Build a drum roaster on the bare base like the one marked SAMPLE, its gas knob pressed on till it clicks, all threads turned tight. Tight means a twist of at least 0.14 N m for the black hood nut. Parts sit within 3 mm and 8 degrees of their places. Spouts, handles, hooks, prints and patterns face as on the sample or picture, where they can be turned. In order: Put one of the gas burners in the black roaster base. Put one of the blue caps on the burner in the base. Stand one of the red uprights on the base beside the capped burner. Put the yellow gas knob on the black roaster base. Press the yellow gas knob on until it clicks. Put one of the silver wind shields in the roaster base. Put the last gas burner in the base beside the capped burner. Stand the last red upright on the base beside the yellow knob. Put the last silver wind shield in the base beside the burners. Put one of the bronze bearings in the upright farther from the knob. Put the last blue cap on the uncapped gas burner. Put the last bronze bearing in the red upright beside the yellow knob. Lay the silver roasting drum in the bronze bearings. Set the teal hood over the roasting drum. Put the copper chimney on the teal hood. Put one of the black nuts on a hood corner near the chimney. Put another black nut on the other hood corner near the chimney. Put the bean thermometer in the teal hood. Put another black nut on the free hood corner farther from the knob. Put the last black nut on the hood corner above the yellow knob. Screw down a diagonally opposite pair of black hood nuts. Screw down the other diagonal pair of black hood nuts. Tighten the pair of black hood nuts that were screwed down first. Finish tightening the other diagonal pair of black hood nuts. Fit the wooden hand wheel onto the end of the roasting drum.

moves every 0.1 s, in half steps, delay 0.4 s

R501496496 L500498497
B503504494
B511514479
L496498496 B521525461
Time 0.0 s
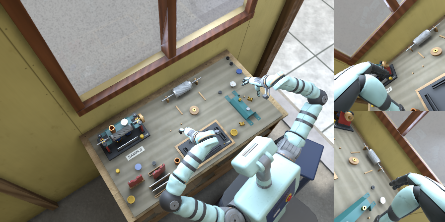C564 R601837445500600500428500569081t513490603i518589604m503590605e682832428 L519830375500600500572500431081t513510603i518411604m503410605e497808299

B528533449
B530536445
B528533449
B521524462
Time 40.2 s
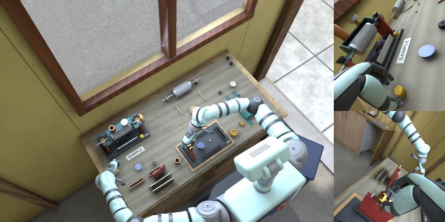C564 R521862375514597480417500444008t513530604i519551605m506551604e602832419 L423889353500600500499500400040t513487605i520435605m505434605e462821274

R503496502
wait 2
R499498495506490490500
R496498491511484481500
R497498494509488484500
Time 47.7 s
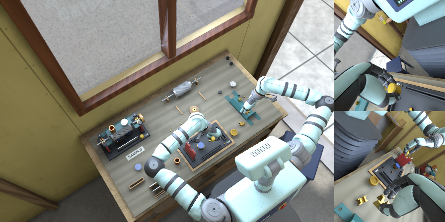C564 R600867428500600500419500442018t513525604i520556605m506556604e682819411 L554860386499600499400499506014t513476604i520449605m505450605e479816336

L517572503
L504554500
L499536497
L499520497t501491498i499506498m500504498
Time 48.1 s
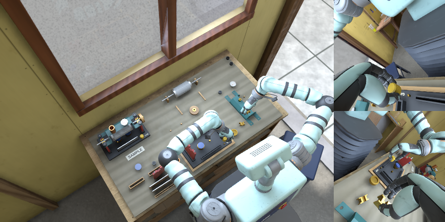C564 R600867428500600500419500442019t513525603i520556605m506556604e682818411 L570874390500600499403500523014t513476604i520449605m506450605e494826348

L499508497t501492498
Lm500503498
Rt500501501 L499498497
Lm499503499
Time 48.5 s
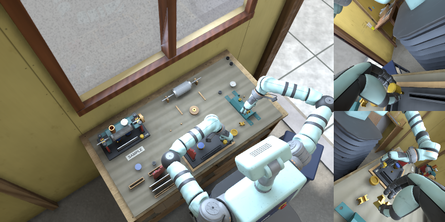C564 R600867428500600500419500442020t513524603i520556605m506556604e682818411 L571885390500600500403500523014t513476604i520449606m506450605e497835349

hold
hold
hold
L498498496
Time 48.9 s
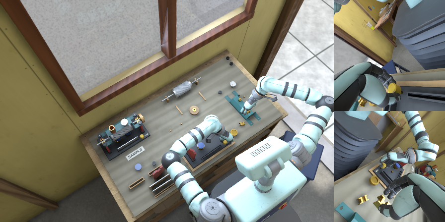C564 R600867428500600500419500442020t513524604i520556605m506556604e682818411 L571886390500600500403500523014t513476605i520449605m506450605e497836348

R499496495t500501499 L496498495
R497496494
hold
hold
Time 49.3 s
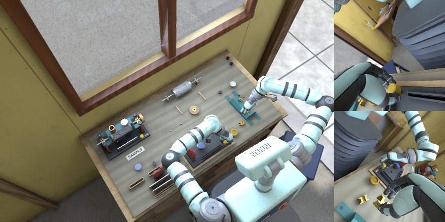C564 R600867428500600500419500442019t513525604i520556605m506556604e682818411 L571886390500600500403500523014t513476605i520449605m505450605e497836348

hold
Rt500499500 L499500497
L501504498497500498500
L501506498496500495500
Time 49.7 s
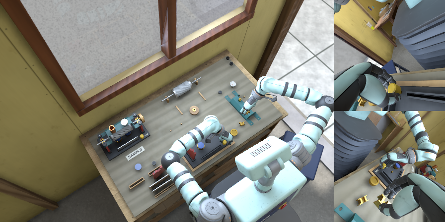C564 R600867428500600500419500442018t513525603i520556605m506556604e682818411 L570886390500600500403500523014t513476605i520449605m505450605e496836348

L501508498
L501508498
L499508497
L499508497
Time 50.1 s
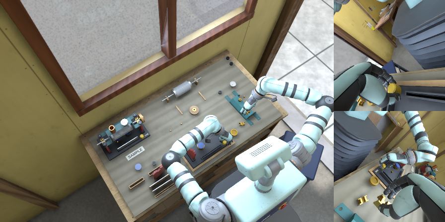C564 R600867428500600500419500442019t513524604i520556605m506556604e682818411 L571887390501600498403501523014t513476605i520449605m505450605e497836348

L499506497
Rt499500500
hold
L499498497t500491498
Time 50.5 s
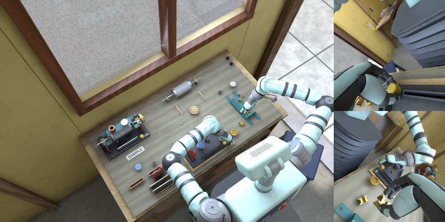C564 R600867428500600500419500442019t513524604i520556605m506556604e682818411 L571890390502600498403502523014t513476605i520449605m505450605e497838348

hold
Rt500501500 Lt500495499i500503499m500502499
Lt500499500i500501500m500501500
Rt501501500 Lt500501500i500499500m500499500
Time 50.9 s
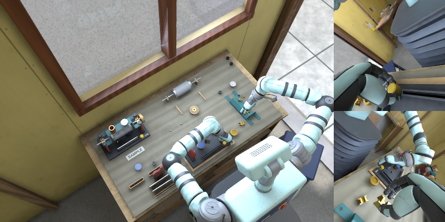C564 R600867428500600500419500442019t512524604i520556605m506556604e682818411 L571891390502600498403502523014t513476605i520449605m505450605e498839348

Lt500502500i500498500m500498500
Lt501502500i500498500m500497500
Lt501503500i500497500m500497500
Lt500504500i500495500m500493500
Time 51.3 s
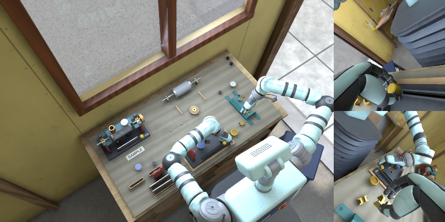C564 R600867428500600500419500442019t512525604i520556605m506556604e682818411 L571891390502600498403502523015t512477605i520448606m505450605e498839348

Lt500501500
hold
hold
L499494497
L499488497
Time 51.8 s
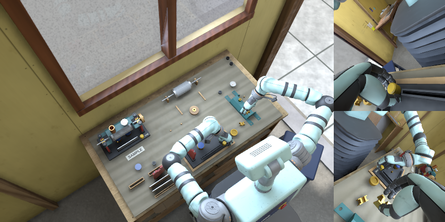C564 R600867428500600500419500442019t513525604i520556605m506556604e682818411 L571891390502600498403502523022t513480605i520445606m505446605e498839348

L499480497
Rt500499500 L500474496
L500476496
L499484497
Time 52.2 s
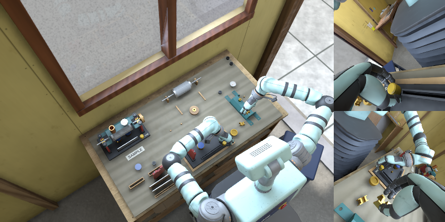C564 R600867428500600500419500442019t513525604i520556605m506556604e682818411 L571890390502600498403502523026t513480605i520442606m505442605e497839348

L497490498
Rt500501500
hold
hold
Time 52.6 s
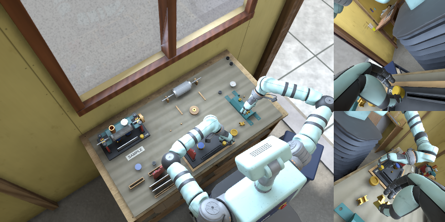C564 R600867428500600500419500442019t513524604i520556605m506556604e682818411 L571886390502600498403502523026t513480605i520442606m505441605e497837348

Lt500494500i500505500m500504500
Lt500493500i500506500m500505500
Lt500493500i500506500
Lt500494500i500506500m500505500
Lt500495500i500506500m500505500
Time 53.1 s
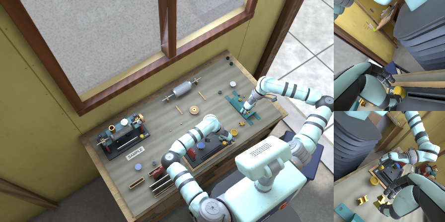C564 R600867428500600500419500442019t513524604i520556605m506556604e682818411 L570885390502600498403502523026t513480605i520442606m505441605e496836348

Lt500495500i500506500m500505500
Lt500495500i500507500m500505500
Lt500495500i500507500m500505500
Lt500494500m500505500
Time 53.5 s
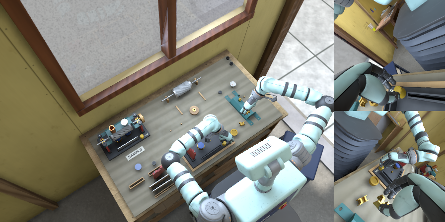C564 R600867428500600500419500442019t513524604i520556605m506556604e682818411 L570885390502600498403502523013t513473605i520448606m505447605e496836348

Lm500505500
L500498496t500496499i499503499m500502499
L502502497499500502500t500495498m500502499
L502504497t500496498
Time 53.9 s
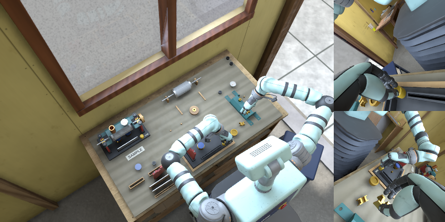C564 R600867428500600500419500442019t513524604i520556605m506556604e682818411 L570885390502600498403502523001t513468605i521455606m505453605e496836348

L499506497t500495498
L499508497t501490497i499504499m500504499
L499512497t502485494i498506497m500506497
L501516498t502486495
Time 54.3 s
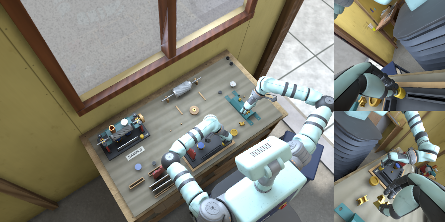C564 R600867428500600500419500442019t513524604i520556605m506556604e682818411 L571886390501600497403502523000t513465605i520459605m505456605e497836348

L502518497t501488496i498504498m500504498
L502520497t501486495i498506498m499504498
L502522497i498506498
L502524497t501489496i498505498m499503498
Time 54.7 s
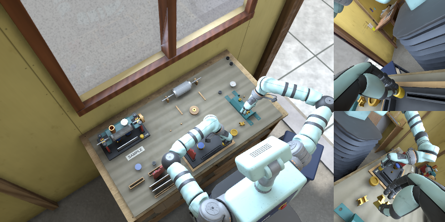C564 R600867428500600500419500442019t513524604i520556605m506556604e682818411 L570886390501600497403502523000t512464604i520459605m505458605e497836348

Lt501493498i499503499m500502499
L504520498t501494498
L504512498e503504499
L502506497m500502499
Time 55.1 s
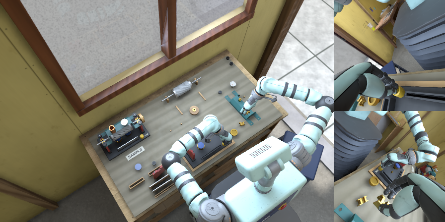C564 R600867427500600500419500442019t513524604i520556605m506556604e682819411 L570886390501600498403501523000t513462604i520459605m505458605e497836348

L502498497
L502492497
R500496496500500500500
Lt500498499i499501500m501500500
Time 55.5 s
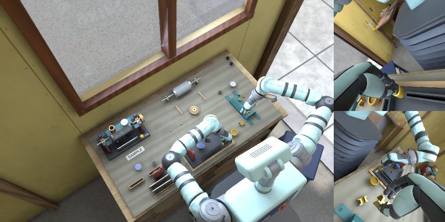C564 R600867428500600500419500442019t513524604i520556605m506556604e682819411 L570886390501600497403501523000t513463605i520459605m505457605e497836349

Lm501500500
R499496497 Lm500501500
Lt501497499
L499490497
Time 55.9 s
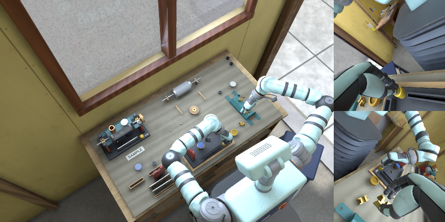C564 R600867428500600500419500442019t513524604i520556605m506556604e682818411 L571886390501600497403501523000t512463604i520459605m505457605e497835349

L499478497
L496460495500498500500
L490440494500494500500t500497499
L475428488500490500500
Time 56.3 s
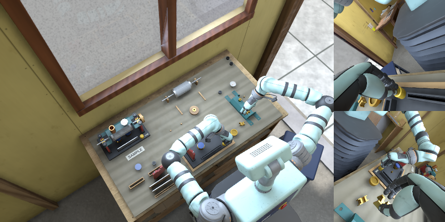C564 R600867428500600500419500442019t513524604i520556605m506556604e682818411 L571885390501600497403502523000t512464605i520459605m505457605e497835348

L454424480500482500500
L434430471500476500500
L416444465500476500500
L405458461499476502500
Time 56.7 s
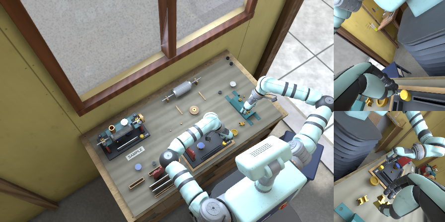C564 R600867428500600500419500442019t513524604i520556605m506556604e682818411 L569875390501600497402502520000t512464605i520459605m505457605e495830348

L401470459499476502500e436470416
L401478459499476502500
L399482459499476502500
L397486458499476502500
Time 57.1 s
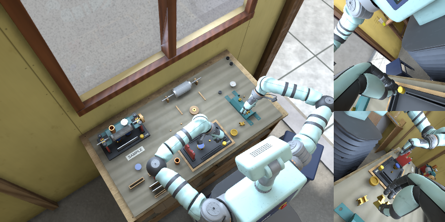C564 R600867428500600500419500442019t513524604i520556605m506556604e682818411 L553862383501600499400501502000t512464605i520459605m505457605e481821338

L397488458500476500500
L397492458500476500500i501500500
L398494457499476502500
L398492457499476502500
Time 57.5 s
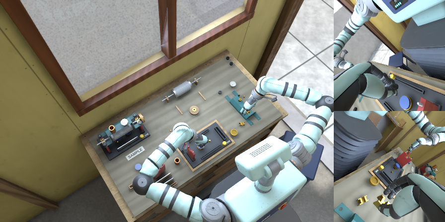C564 R600867428500600500419500442019t513524604i520556605m506556604e682818411 L531857375501600499401500484000t512464605i520459605m505457605e468815317

L397494458499476502500
L399494459501476503500i499500500e504478426
L400494460501476503500e508474435
L407496462499482502500
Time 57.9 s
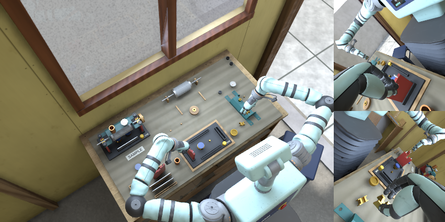C564 R600867428500600500419500442019t513524604i520556605m506556604e682818411 L509856366501600499406500466000t512464604i521459605m505457605e462812295

L420496467500490500500
L437496473i500501499
L457498482
L476498490
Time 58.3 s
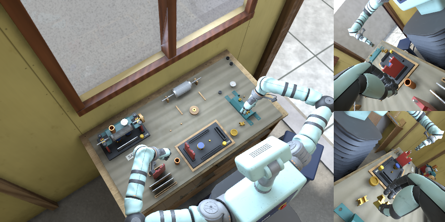C564 R600867428500600500419500442019t513524604i520556605m506556604e682818411 L486855357500600500414500449000t512464604i520458605m505457605e463807277

Rt500501499 L490496494499500502500
L498496496
hold
hold
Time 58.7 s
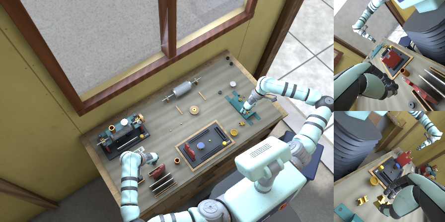C564 R600867428500600500419500442019t513524604i520556605m506556604e682818411 L474854353500600500415500447000t512464605i520460605m505457605e464806271

hold
hold
Rt499499501 L503498499
hold
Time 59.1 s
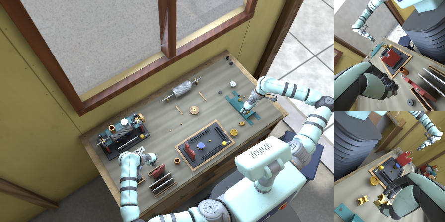C564 R600867428500600500419500442018t513525603i520556605m506556604e682818411 L473854352500600500415500447000t512464605i520460605m505457605e464806271

L503498499
hold
hold
Rt500501500
R501498498t501501500 L501498498i500499500
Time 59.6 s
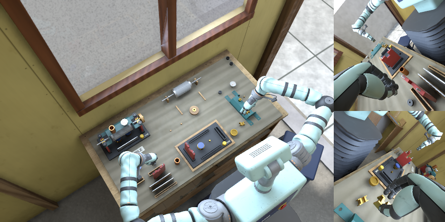C564 R600867428500600500419500442019t512524604i520556605m506556604e682818411 L473854352500600500415500447000t512464605i520460605m505457605e464806271

R501500498e496506502 L501500498e500498504
Re495504501 Le500492504
Re494498499 Lt500497498i501499500e501488505
Re494492499 L502498497e500484507
Re494492499 Lm500501499e500482507
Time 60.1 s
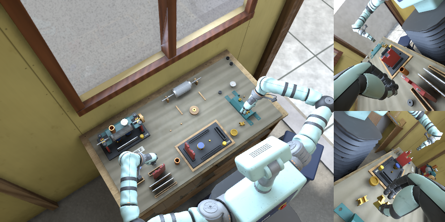C564 R600868428500600500419500442019t512524604i520556605m506556604e682819411 L473855352500600500415500447000t512464605i520460605m505457605e464806271

Rt500500499e492494498 Lt500496499e502484508
Re491490495 Lt500496499e502480508
Re491488495 Le502482508
R502498497e493490496 L502498497e502486508
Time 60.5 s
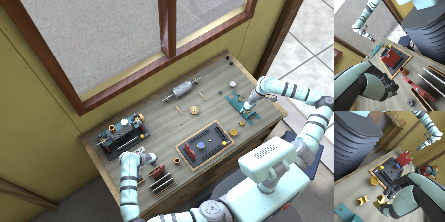C564 R600868427500600500419500442019t513525604i520556605m506556604e682817411 L473855352500600500415500447000t512465604i520460605m505457605e464803271

R501496498e494492499 Le501488505
Re496494500 L501496498e501492505
Le501498503
hold
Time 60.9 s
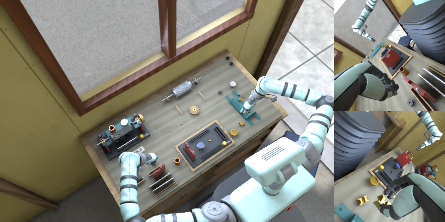C564 R600868428500600500419500442019t513524603i520556605m506556604e681815409 L473855352500600500415500447000t512464604i520460605m505457605e465798272

Rt500501501
hold
hold
hold
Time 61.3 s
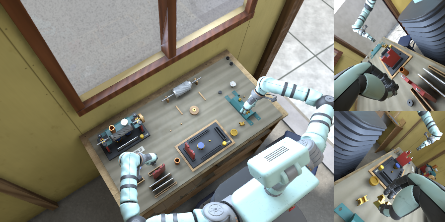C564 R600868428500600500419500442019t513524603i520556605m506556604e680813409 L473855352500600500415500447000t512464604i520460605m505457605e465796272

L508500491500504500500
L514504480500510500500t500498499i500497501m500499500
L516504472500524500500t500504500i501493501m500496500
Rt499500499 L517506471500538500500t500509500i502488502m500492501
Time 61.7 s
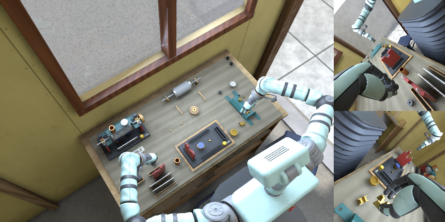C564 R600868428500600500419500442019t513525604i520556605m506556604e680813409 L473855352500600500415500447000t512464604i520460605m505457605e465796272

L521510468500550500500t500510500i502488501
R501496498 L524514463500560500500t500507500i501488501
Rt500499500 L527518462498562499500m500498500
L524522463498562499500i499498499e498510524
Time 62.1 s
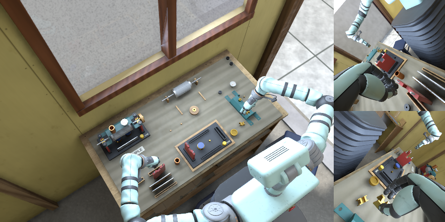C564 R600867428500600500419500442018t513525604i520556605m506556604e680813409 L476856348500600500409500459000t512466604i520458605m505455605e465797271

L522528466500564500500
L519532472500564500500t501499501i499502499
L515538479499564502500
L512542484499562502500
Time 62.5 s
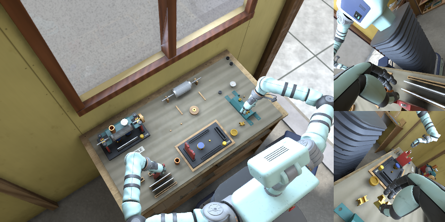C564 R600867428500600500419500442019t512525603i520556605m506556604e680813409 L481860340500600500400500502014t512474604i521446607m505449606e465799273

L509542489500562500500
L505542491500560500500
L504546493499550502500
Rt501501500 L503546495499540502500
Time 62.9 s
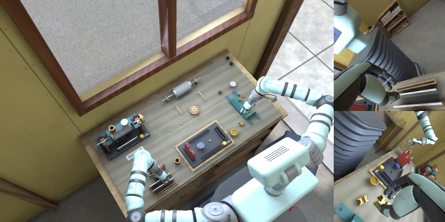C564 R600867428500600500419500442019t512524604i520556605m506556604e680813409 L484869335500600500413500549012t512473605i520448606m505449605e465803279

L502536497500524500500
L501526498
L499516497
hold
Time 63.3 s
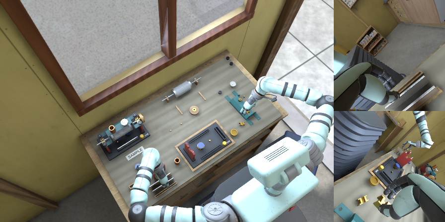C564 R600867428500600500419500442019t512524604i520556605m506556604e680813409 L485879334500600500441500581012t512473605i520448606m505449605e465811286

L501498498
hold
hold
L501500498
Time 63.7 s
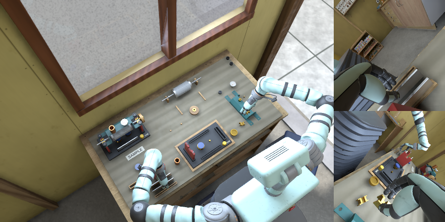C564 R600867428500600500419500442019t513525604i520556605m506556604e680813409 L485885334500600500447500585012t512473605i520448606m505449605e466816288

L501506498
Rt499500500 L501508498
L501508498
L501508498
L501508498
L499506497
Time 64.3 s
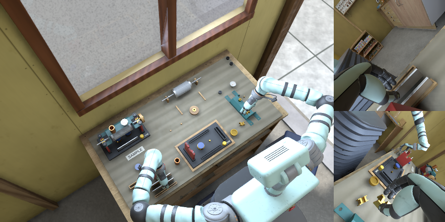C564 R600867428500600500419500442019t513525604i520556605m506556604e680813409 L486886334500600500446500584012t512473605i520448606m505449605e467816289

hold
L501498498
hold
hold
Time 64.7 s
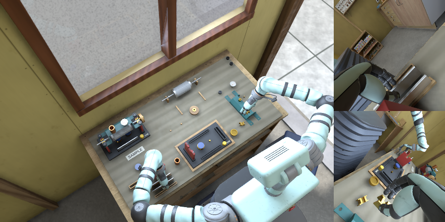C564 R600867428500600500419500442019t512525604i520556605m506556604e680813409 L486888334500600500446500584012t512473605i520448606m505449605e467818289

Rt501492500i500505500m500506500 Lt500494500i500506500m500505500
Rt501484500i500511500m500512500
Rt501476500i500516501m500517501 Lt500494500i500507500m500506500
Rt500476499i500514500m500514501 Lt500494499i499507499m500506499
Rt500481498 Lt500496499i499502499m500501499
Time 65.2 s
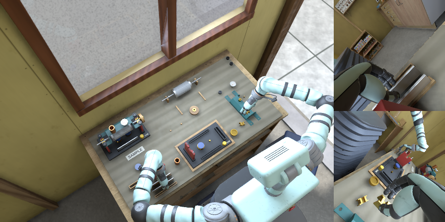C564 R600867428500600500419500442019t512525604i520556605m506556604e680813409 L486889334500600500446500584012t512473605i520448606m505449605e467818289

Rt500488498 Lt501492497i499503498m500502498
Rt500495499 Lt501488495i499504497m499503497
Rt501499500 Li499505498m499505497
Rt500503501 Lt501489496
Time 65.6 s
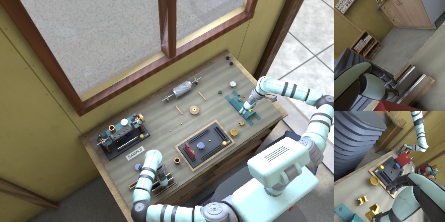C564 R600867428500600500419500442059t513500604i520572606m506573605e680813409 L486889334500600500446500584001t512468605i520455606m506455606e467818289

Rt500505501 Lm500506498
Rt499507500 Li498506498
Rt499508500
R499498495t499507500 L501490498
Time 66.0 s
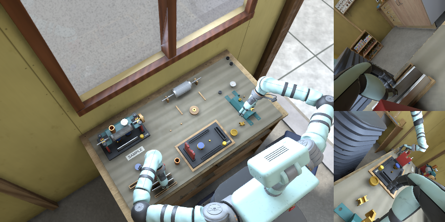C564 R600867428500600500419500442068t514493603i520574605m506574605e680813409 L485889334500600500446500584000t512466604i520454605m505454605e467818289

R494498487500502500500t500506500 L501476498
R489498482500506500500 L503458499
R489496480500510500500 L510440503500498500500
R488498477500514500500t500502500 L524432514
